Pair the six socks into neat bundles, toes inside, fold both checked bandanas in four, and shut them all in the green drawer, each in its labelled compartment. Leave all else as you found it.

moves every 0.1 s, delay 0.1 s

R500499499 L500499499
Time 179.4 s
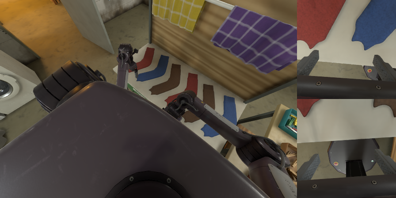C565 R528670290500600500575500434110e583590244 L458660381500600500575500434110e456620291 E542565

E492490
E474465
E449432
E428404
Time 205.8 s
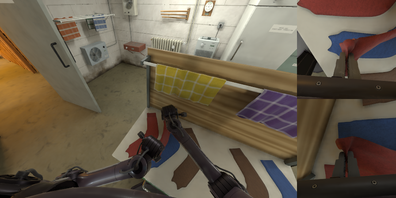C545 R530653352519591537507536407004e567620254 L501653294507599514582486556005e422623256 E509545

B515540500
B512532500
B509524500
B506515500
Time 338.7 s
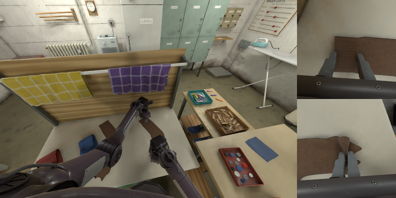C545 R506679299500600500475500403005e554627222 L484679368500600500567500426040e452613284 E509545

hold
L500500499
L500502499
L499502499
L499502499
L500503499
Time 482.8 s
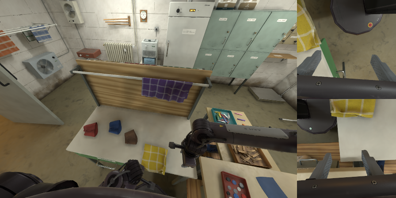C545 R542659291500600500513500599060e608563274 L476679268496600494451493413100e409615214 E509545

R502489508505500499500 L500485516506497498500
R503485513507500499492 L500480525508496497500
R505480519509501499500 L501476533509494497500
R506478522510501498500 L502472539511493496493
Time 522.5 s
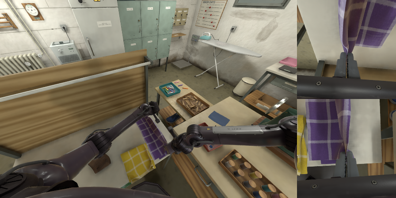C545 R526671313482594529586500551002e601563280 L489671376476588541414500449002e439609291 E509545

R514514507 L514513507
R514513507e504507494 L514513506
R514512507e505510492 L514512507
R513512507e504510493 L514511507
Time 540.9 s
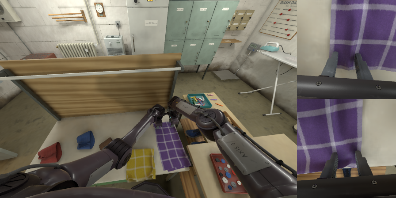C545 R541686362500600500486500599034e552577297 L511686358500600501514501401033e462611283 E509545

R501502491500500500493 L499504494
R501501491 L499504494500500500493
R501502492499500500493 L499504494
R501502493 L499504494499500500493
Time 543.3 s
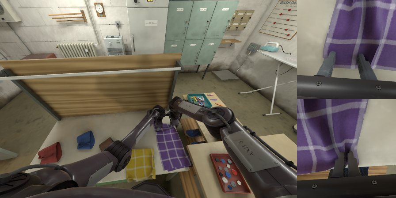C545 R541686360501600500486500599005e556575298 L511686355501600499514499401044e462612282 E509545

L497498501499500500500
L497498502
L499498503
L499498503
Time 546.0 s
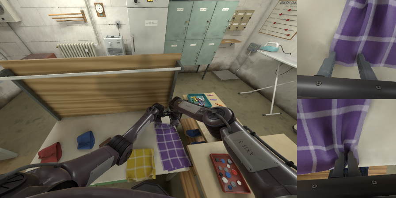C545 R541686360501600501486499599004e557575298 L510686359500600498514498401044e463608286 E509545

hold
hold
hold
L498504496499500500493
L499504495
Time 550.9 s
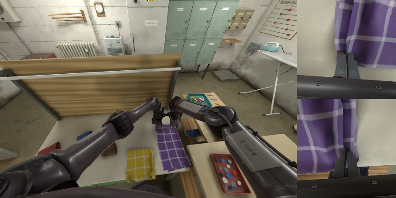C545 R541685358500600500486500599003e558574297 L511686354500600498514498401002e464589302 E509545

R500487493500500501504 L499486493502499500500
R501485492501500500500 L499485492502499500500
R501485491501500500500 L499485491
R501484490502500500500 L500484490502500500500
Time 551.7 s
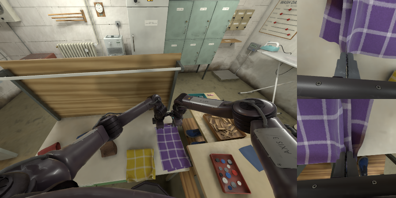C545 R542673352499600504486496599002e575563296 L511673347499600504514504401002e452595302 E509545

R502486484502500500500 L502485485502500500500e491486511
R502487483502500500500 L501487484502500500500e491480514
R502488483502500500500 L501489484502500500500e493481512
R502490485502500500500 L501490485e496485509
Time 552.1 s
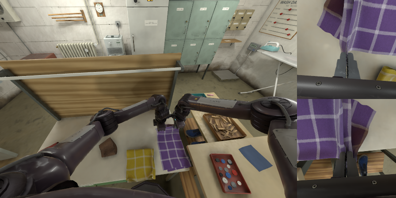C545 R543667345498600508486492599002e584558292 L512667341499600507514508401002e447591305 E509545

R501491488502500500500 L500491487501500501500e499488507
R500494491 L500494491e501490505
R500496494 L499496495
hold
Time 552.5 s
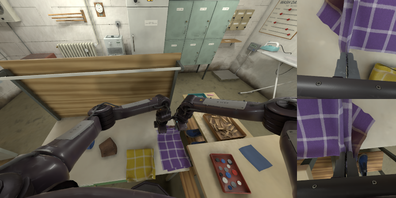C545 R543664341498599510486490599002e590555290 L513664337498600509514509401002e445585309 E509545

hold
hold
hold
R500500499
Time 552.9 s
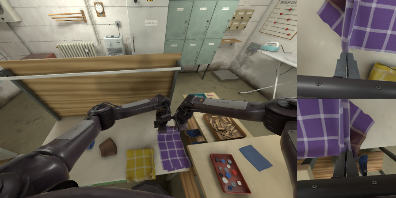C545 R544663341498600510486490599002e590555289 L513664336498600509514509401002e445585309 E509545

R500500501
R499500501
R499500500
hold
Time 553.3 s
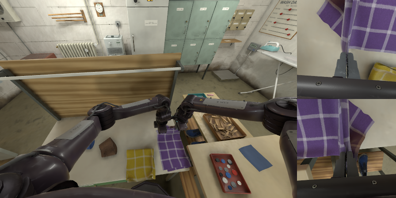C545 R544664341498600510486490599002e590555290 L513664336498600509514509401002e445585309 E509545

hold
hold
L499499498501500500500
L499499499
R499500501 L499500500
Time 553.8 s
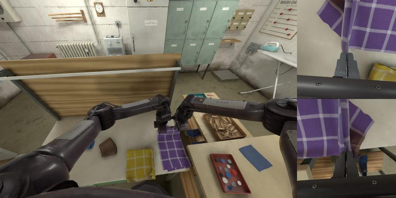C545 R544664341498600510486490599002e590555290 L513664336498600509514509401002e445585309 E509545

R499501503500500501500 L499501502e502494502
R498503505 L498502504499500499500e502492504
R497504507499500501500 L498502507e502493503
R497505509499500501500 L497503508e504495502
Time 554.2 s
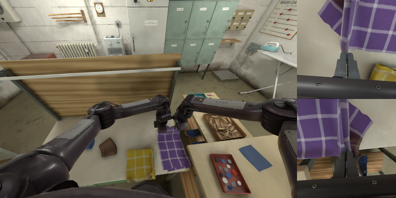C545 R543665343497600510486490599002e589556290 L513665338498600509514509401002e445583310 E509545

R497506510499500502500 L497503509499500500500e505493502
R497507510499500502500 L497504509e506493502
R497506511498500502500 L498503509499500499500e506494502
R497506510 L498503509
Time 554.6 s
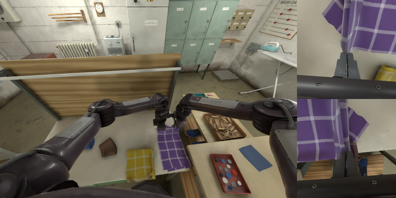C545 R542668348495600507486492599002e585559292 L512667342499600507514507401002e446580311 E509545

R498507509499499502500 L497504509
R498507509499500502500 L498505508499500500500
R498508508498500502500 L498505506498500500500
R498508507498500502500 L497505505
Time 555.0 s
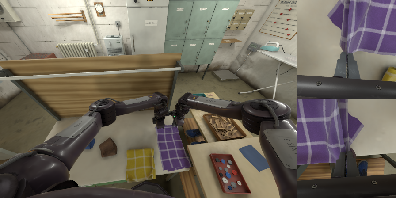C545 R542671352492600505486494599002e580562294 L511668346499600506514506401002e448580311 E509545

R498508507499500502500 L498506504499500499500
R498509506499500502500 L498507504498500499500
R499509505498500502500 L497507504
R499509505498500503500 L497506504499500500500
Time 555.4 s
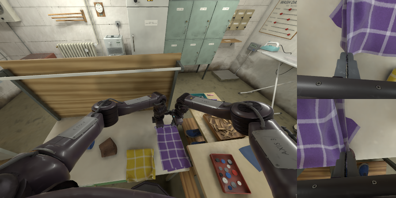C545 R541675356489599502486497599002e574566295 L511672349500600503514503401002e450580310 E509545

R499508505499500503500 L498506504499500500500
R499508504499500502500 L498506503499500500500
R499508503499499502500 L498505502
R499507502499500502500 L498505501
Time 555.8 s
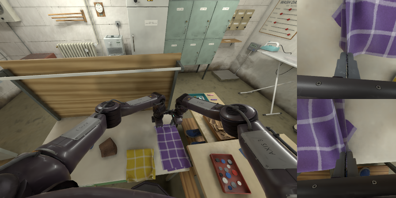C545 R540679358485599499486499599002e568571296 L510675351500600501514501401002e453581309 E509545

R499506501500500502500 L497505501
R499505501500500502500 L497504501500500500500
R500504500500500502500 L498503500
R500503499 L498502499
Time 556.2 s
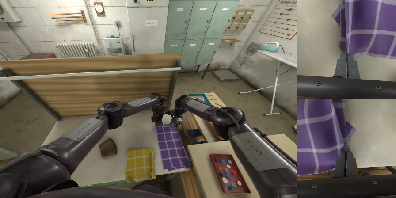C545 R540683360481598498486500599002e562575296 L510678352500600501514501401002e455581308 E509545

R501502498500500501500 L499501498
R500501497
R500501497
L498499499
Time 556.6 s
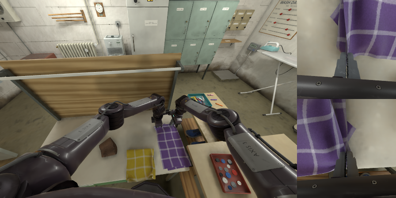C545 R540684361479598497486500599002e560576296 L510679353500600501514501401002e456582308 E509545

hold
hold
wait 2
R500499496
R500498496500500499500 L499498498
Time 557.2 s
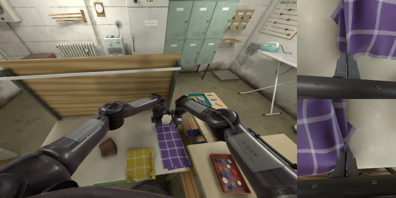C545 R540684361479598497486500599002e560576296 L510679353500600501514501401002e456582308 E509545

R501496495500501498500 L499496498499500500500
R501493493501501497500 L499495498
R501490492501500496500 L499494497
R501487492501500496500 L500493495
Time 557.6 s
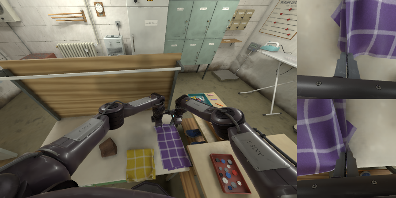C545 R540682360481598498486499599002e564574296 L510678353501600500514500401002e456581308 E509545

R501486490501500497500 L500491494501500501500
R501485489501500497500 L500490492
R501484488502500497500 L500488491502500500500
R501483488503501497500 L501487490502500500500
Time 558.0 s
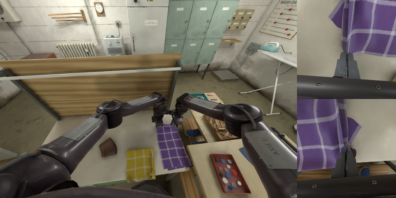C545 R541677357486599500486498599002e572568296 L510675351499600501514501401002e454581309 E509545

R501483486503501497500 L501487489502500500500
R502484485502500498500 L501487487502500500500
R502485484503500498500e515486495 L501488486503500501500
R501487483503500498500e514488494 L502488485e496493503
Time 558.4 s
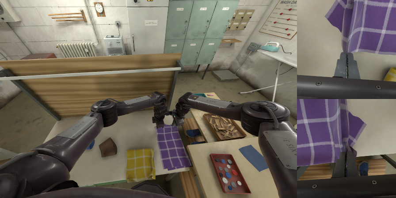C545 R542670351490599504487495599002e582562293 L511669346500600504514504401002e448580310 E509545

R502488481502500498500 L502488484502500500500e497489505
R503488480502500499500 L502489482502500500500e498487505
R502489480503500499500 L502490481502500500500e499488504
R502491479 L502491481502500501500e500489503
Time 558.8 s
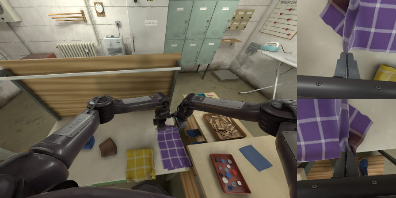C545 R543665345493599508487491599002e590557289 L512665341499600508514508401002e446576312 E509545

R502493478502500499500 L501493481502500501500e502489503
R502495479502500499500 L502494481502500500500e503488503
R503496479502500499500 L502495480502500500500e504487503
R503496478502500500500 L502496479502500500500e506488502
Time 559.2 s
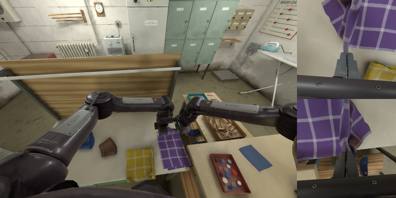C545 R544662335494599512487487598002e597555285 L513661332498599511514512402002e445571314 E509545

R502497478502501500500 L502497480502500500500e508490501
R502499478502500500500 L502499480503500500500e509489501
R502503478502500500500 L502503480e511492500
R502505479503500500500 L501505481502500501500e510497499
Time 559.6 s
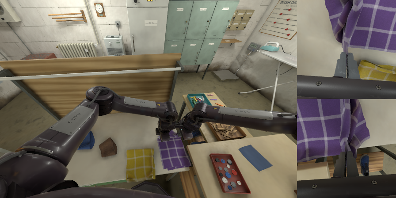C545 R546661326494599515487484598002e603554280 L515661323498599515514515402002e448565315 E509545

R502506479 L502506482502500500500e509503498
R502508480502500500500 L501507482503500500500e511500498
R501509481503500500500 L501509483503500500500e513497498
R502510482 L501510484e513500497
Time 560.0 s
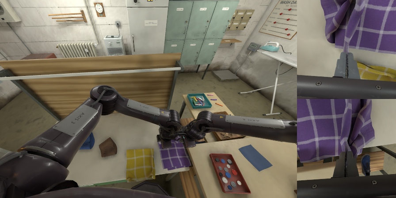C545 R547664317494598519487481597002e607556275 L516663316497598518514519403002e452565314 E509545

R502511484502500500500 L501511486502500500500
R501513485502500501500 L501513487
R501514486 L501514487502500500500
R501513487501500500500 L501514488
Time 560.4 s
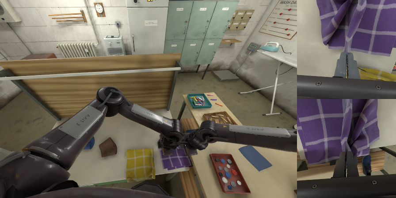C545 R548669310494597522487478597002e610559271 L517669310497598521514522403002e457566313 E509545

R501513488502500500500e504511492 L501513490
R501512490e504514490 L500512491501500500500
R501511491e502513492 L500511492
R501511492e500508498 L500511492e502513495
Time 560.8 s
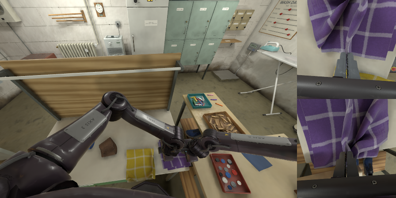C545 R549675306493597524488476596002e612563267 L518675306497597523514523404002e460571311 E509545

R500510494e499505500 L500510494
R500508495 L499508495
R500505495 L499505497
R500503497 L500503497
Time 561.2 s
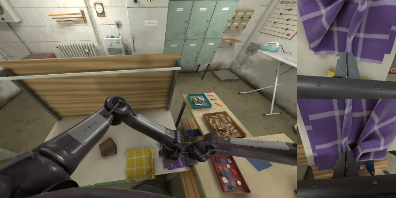C545 R550680303493597524488476596002e612566266 L518679303497597523514524404002e461575310 E509545

hold
R499500499 L499500499
hold
hold
hold
